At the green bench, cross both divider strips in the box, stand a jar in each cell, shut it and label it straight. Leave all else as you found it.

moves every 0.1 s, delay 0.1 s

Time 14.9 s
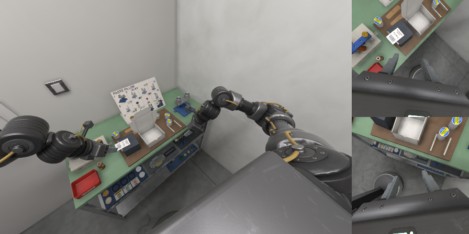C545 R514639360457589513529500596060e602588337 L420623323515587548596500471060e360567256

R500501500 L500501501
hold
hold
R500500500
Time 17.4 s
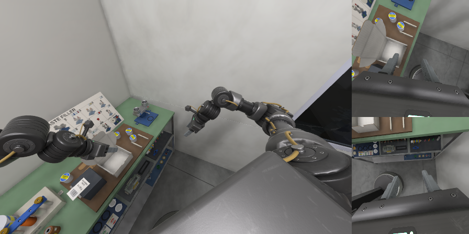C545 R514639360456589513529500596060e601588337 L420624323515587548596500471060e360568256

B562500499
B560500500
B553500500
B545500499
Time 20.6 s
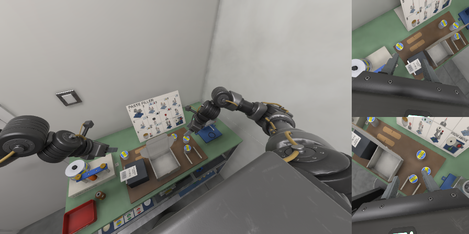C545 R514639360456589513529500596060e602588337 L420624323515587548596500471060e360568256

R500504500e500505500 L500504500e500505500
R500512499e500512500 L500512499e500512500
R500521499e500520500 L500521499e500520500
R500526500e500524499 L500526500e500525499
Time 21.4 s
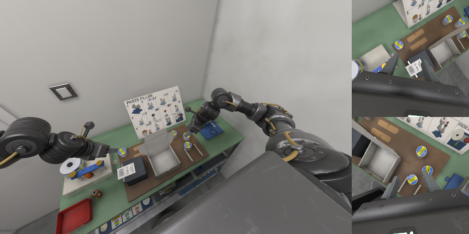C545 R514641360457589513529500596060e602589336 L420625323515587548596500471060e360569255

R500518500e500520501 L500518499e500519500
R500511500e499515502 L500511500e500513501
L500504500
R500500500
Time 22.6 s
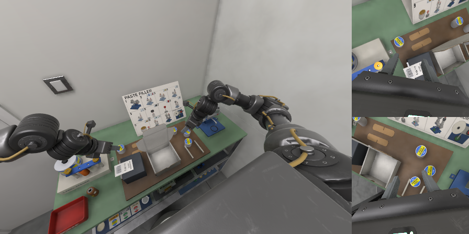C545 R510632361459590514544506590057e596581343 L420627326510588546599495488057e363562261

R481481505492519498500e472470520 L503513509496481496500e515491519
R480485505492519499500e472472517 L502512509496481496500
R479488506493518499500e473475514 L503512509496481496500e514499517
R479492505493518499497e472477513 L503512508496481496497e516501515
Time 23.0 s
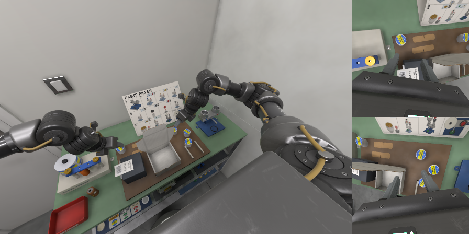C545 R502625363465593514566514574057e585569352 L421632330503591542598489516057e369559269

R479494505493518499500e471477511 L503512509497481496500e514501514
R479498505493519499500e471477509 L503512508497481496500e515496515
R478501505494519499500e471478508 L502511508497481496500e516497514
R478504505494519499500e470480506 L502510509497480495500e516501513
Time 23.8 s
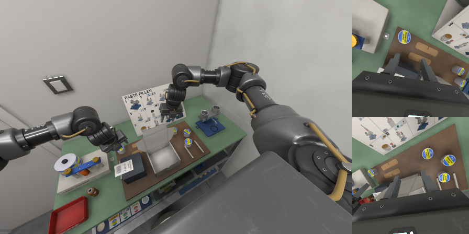C545 R483625368477597512595520523054e557550359 L424642337494595531570482569054e383560281

R479514503495518499500e468494500 L503509507498481495500e512502508
R479517502495519498500 L504511505497481495500
R477518502495519498500 L504511506497481496500
R478520502495519499500 L504511505497481496500e515508508
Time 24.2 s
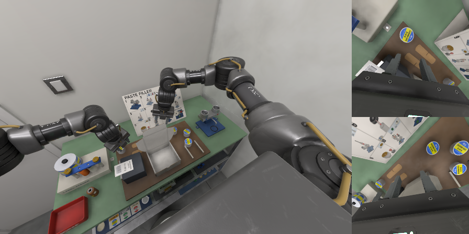C545 R474632369482598510598519495050e543551359 L425647340493596526548481586050e388562284

R479521501495519499497 L505510505498481496497e514500508
R480521500496519498500 L505510504498481495500e512499507
R480521499496518498500 L505510503497481496500e513506506
R480522499496519498500 L504510502497481496500e512509505
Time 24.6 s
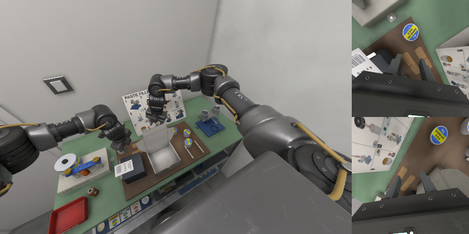C545 R466640370486599507594516470050e534556357 L427651342492598521524482595047e393563286

R480522499496519498500 L505510501496481495500e512512504
R481523498497519497500 L505510501496481495500e512511504
R483521498497519497500 L506509500496481496500
R484521496497519497500 L506510499496481496500
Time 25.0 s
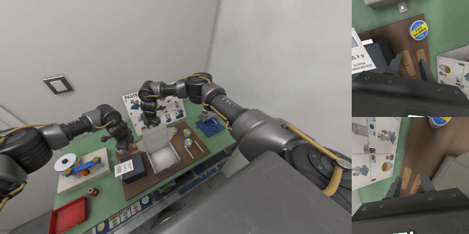C545 R458649369491599505583510445047e520562352 L429655342494599513496486599047e398568288

R486518497497519497500 L506509499496481496500e512502505
R488518497497519497500 L505509498496481496500e511501505
R489517497498519497500 L505508498495481497500
R491516497499516497500e473507481 L504510498495483497500
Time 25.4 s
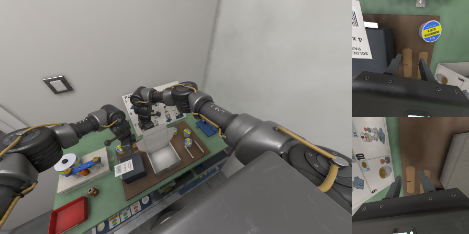C545 R452657368496600501565503424047e507568346 L431659342497600506469493595047e403569290

R493514497499513498500 L505511498496487497500
R496509499 L502507498498492498500
hold
R500500500500500500500
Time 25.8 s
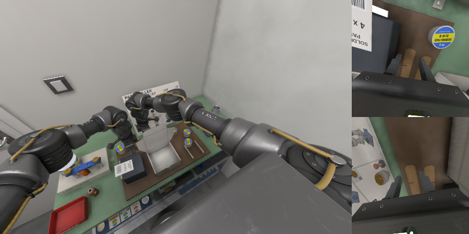C545 R449663367500600500550500413047e498572339 L433663341501600500450500587047e407573291

hold
hold
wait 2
R499499500 L500499499
hold
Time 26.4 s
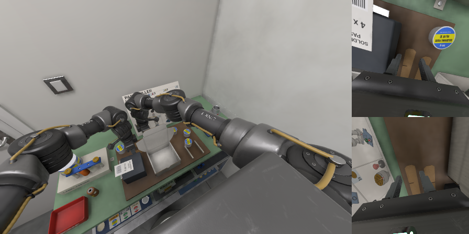C545 R449663367500600500550500413047e498572339 L432663341500600500450500587047e407573291

hold
hold
R501508499 L500508499
R501516499 L500516499
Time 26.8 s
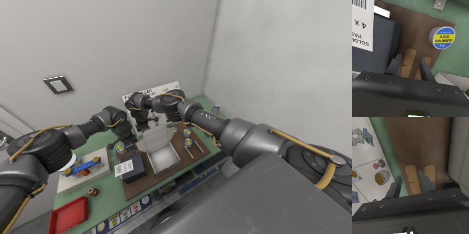C545 R449663367500600500550500413047e497572338 L432663341500600500450500587047e407573291

R501520499 L500520499
R500518500 L500517500
R500514500 L500515499
R500509500 L500510499
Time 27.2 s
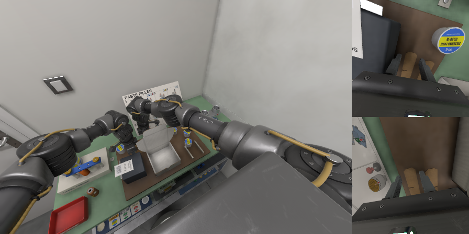C545 R449671367500600500550500413047e494577334 L432671340500600500451500587047e409578290

R500505500
L500501500
hold
R500500500500500500460 L500501500500500500460
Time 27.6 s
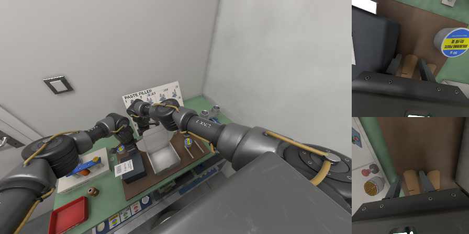C545 R449673367500600500550500413047e493578333 L432673341500600500450500587047e410579290

R500500500500500500460 L500500500500500500460
R500500500500500500460 L500500500500500500460
L500500500500500500468
R500500500500500500468
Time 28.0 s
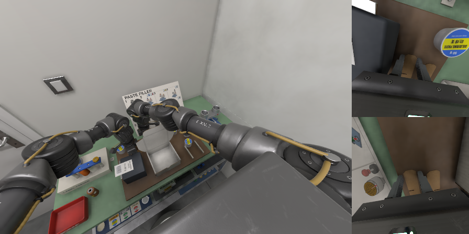C545 R449673367500600500550500413031e493578333 L432673341500600500450500587031e410579290

hold
R502498500 L500498500
R508490505501499500500 L498488500501501499500
R515481512502497501500 L495476501503502498500
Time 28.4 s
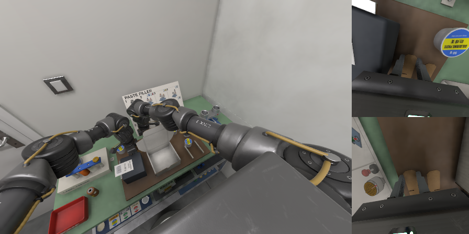C545 R449672367500600500550500413031e494578333 L432672341500600500450500587031e410579290

R522479518505492504500 L493473503509504496500
R527482521507487507500 L492476505514505494500
R532484524509485508500 L490477504517506493500
R537485525509484509500 L488474503518507493500
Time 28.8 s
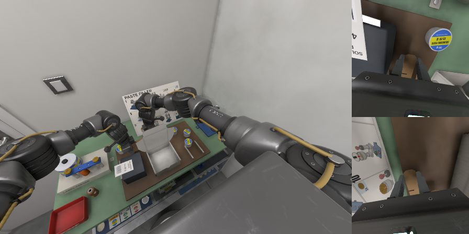C545 R457665374495600506559508419031e513572347 L430663342505599512455492589031e395574285

R540486525508484509500e572487522 L487471502518507493500
R543487525508484510500e572488516 L488468501519506494500
R544488523508484510500e571489510 L491467499519506494500
R544488521507484511500 L494467497519506495500e464496464
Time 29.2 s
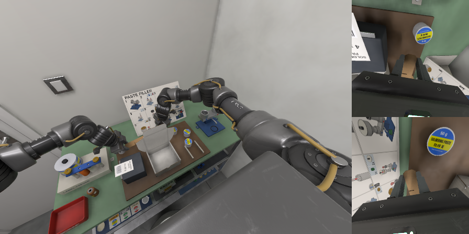C545 R476659385477596517574528439031e549567358 L424650343518591539462470588031e372573268

R543489517506484512500 L497468495519506496500
R541489513506485512500 L500468493519506497500
R539490507507486513500 L506470491519505497500
R535491502506486514500 L511472489520505498500
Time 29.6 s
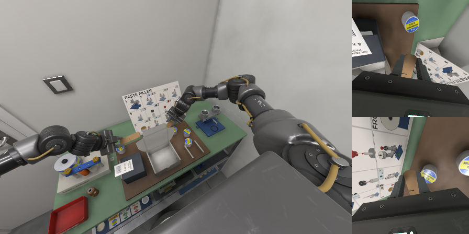C545 R491654392461590519579544457031e570565356 L423637341525578557467452581031e362572258

R531492495506487515500 L517476487520505499500
R527492489505488516500 L522478486520505500500
R520493481505490517500 L527483485520504500500
R514494475505491518500 L532486483520503501500
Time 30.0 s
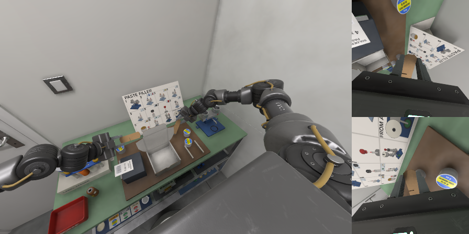C545 R506650389437576516573565478031e598567346 L431625335531557576472429564031e357582243

R506494467505492519500 L536491483520502503500
R501493461504494519500 L540494484521502504500e526562481
R494494456504496520500 L542499486520502505500
R488494453504498520500 L542503488520501506500
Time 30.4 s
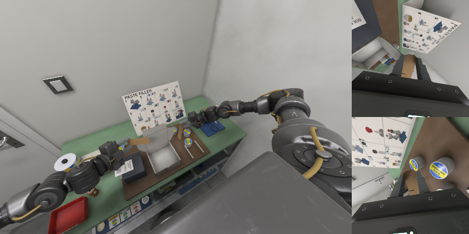C545 R508648377420559514558581489031e608571339 L444622329533538587476414546031e362597237

R482495450504500520500 L541506491520500507500
R478494449504501520500e499527490 L538508493519499508500
R475494449504503520500e492534492 L534510497518498510500
R473494452504505520500 L530511500517498511500
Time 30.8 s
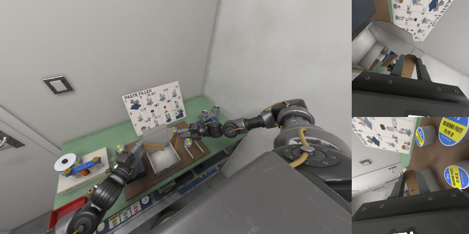C545 R501646357407533516533594495031e611580333 L460623325531516594486403522031e382624230

R472495457504507520500 L524512504514499510500
R474494463503508518500 L518512506510500507500
R476492471502506513500 L510509505505500504500
R480492479501503507500
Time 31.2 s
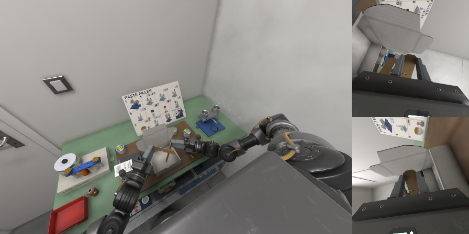C545 R490642338404504527504600499031e603601327 L470629326528500596499400501031e397634228

R487494489
R495498496
hold
hold
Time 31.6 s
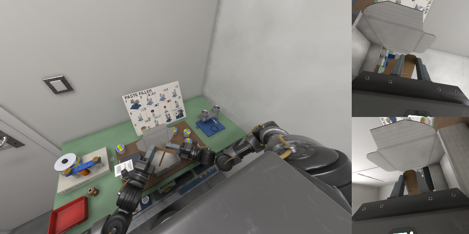C545 R486640334404500528500600500031e602604326 L471629326528500596500400500031e398634228

hold
R500499499 L499501500
R500497499 L499502500
R501495499 L499504501
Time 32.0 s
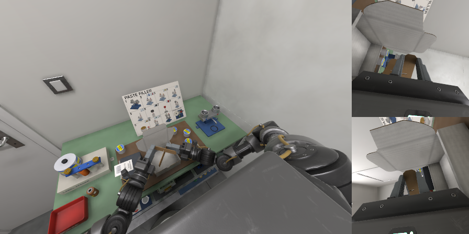C545 R486640334404500528500600500031e602604326 L471629327528500596500400500031e398634228

R501494499 L499505501
R500494500 L500506500
R500494500 L500506499
R500494500 L500506499
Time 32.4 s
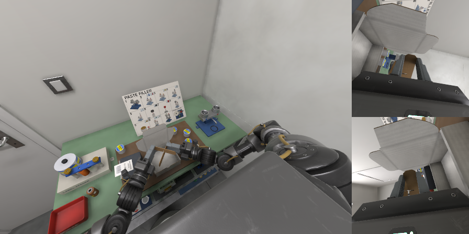C545 R486638334404500528500600500031e602603326 L470631327529500596500400500031e397634227

R500494500 L500506500
R500494500 L500506500
R500494500 L500506500
R500495500 L500505500e499498502
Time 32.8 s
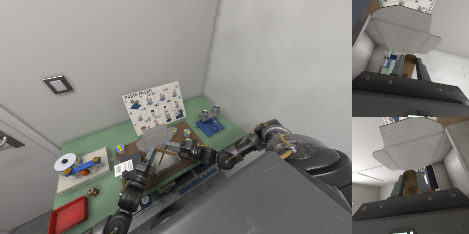C545 R486635334404500528500600500031e603601327 L471634327529500596500400500031e398634226

hold
hold
hold
hold
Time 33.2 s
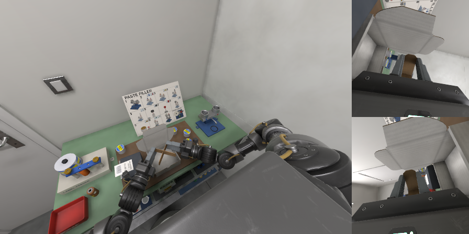C545 R486635334404500528500600500031e603601327 L471635327529500596500400500031e398634227

L500500500500500500517
hold
hold
hold
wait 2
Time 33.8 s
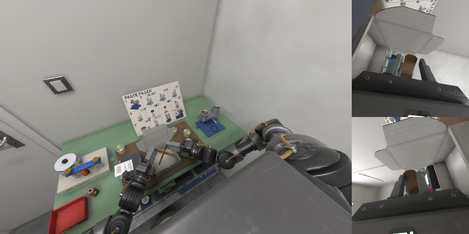C545 R486635334404500528500600500031e603601327 L471635327529500596500400500048e398634227

L499497494500500501500
L497492485499501502500
L497490481497503505500
L499490485495506511500
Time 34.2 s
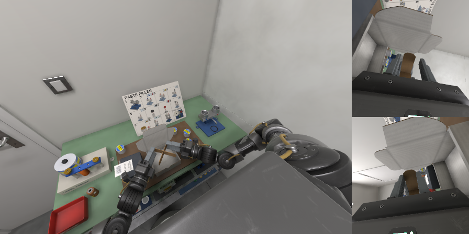C545 R486635334404500528500600500031e603601327 L470633323529502596502400502048e395633224

L502492492494508515497
L504494495493509517500
L505496495493509517500
L505496494494509517500
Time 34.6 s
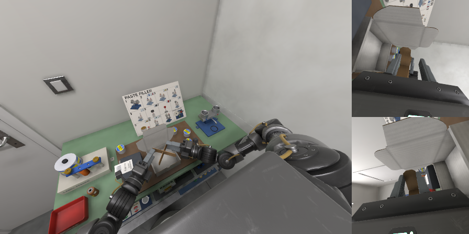C545 R486635334404500528500600500031e604601327 L471630320537515592520402508048e388629228

L505496494495510517490
L505496495495510517500e480471530
L505496495495510517496e481467534
L505497495496510517500e483462537
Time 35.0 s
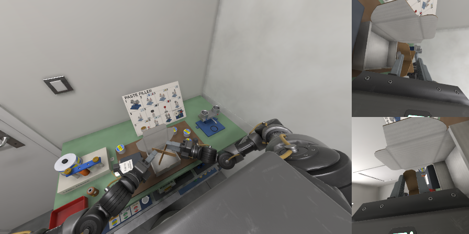C545 R486635334404500528500600500031e603601327 L473629317543532585545411511035e381619237

L506497495496510517495e485455542
L506497495496510517500
L505498495496510517500
L504499495496510517500
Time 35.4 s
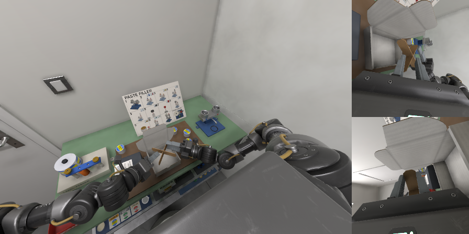C545 R486635334404500528500600500031e603601327 L475627315544547577566425507026e375602254

R500500500 L504500496496510517500
L504500496495511518500
L504501496495510518497
L503500496495510518500
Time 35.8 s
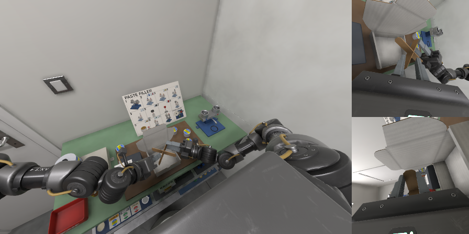C545 R486635334404500528500600500031e604601327 L477627314542560568583444499026e381572276

L503501496495510518497
L503501496494510518500
L503501496494509517500
L502500496494509517500e544459512
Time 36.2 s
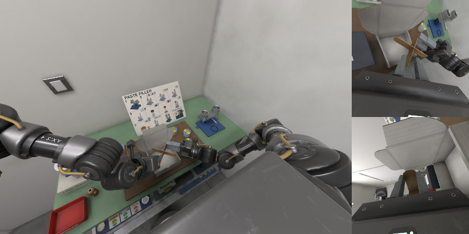C545 R486635334404500528500600500031e603601327 L478627312532575557594469488023e403542291

L502500497493509517500
L502501497493509517500
L503504498493508516500
L503509501493507514500
